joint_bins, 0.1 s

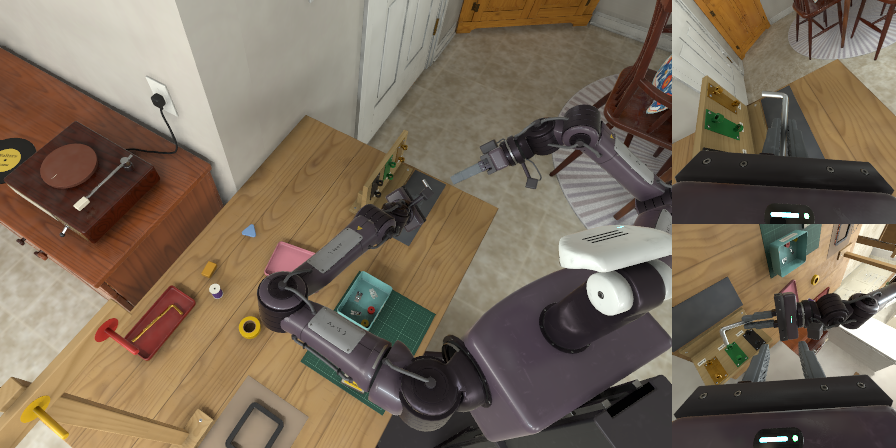R joints 45 67 -24 120 -70 20 126, 468 -149 1057, 26 75 -61, -36 66 66, 40. L joints 83 32 -100 104 -25 -13 -121, 528 -96 903, 38 -69 -61, -91 -15 -40, 9. Torso joints 674. Base. Camera 45 415 1932, 44 -23 -87, -45 -89 1

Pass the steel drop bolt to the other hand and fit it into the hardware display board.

128 125 126 128 129 124 128 93 137 140 128 139 125 136 113 0 128 128 128 128
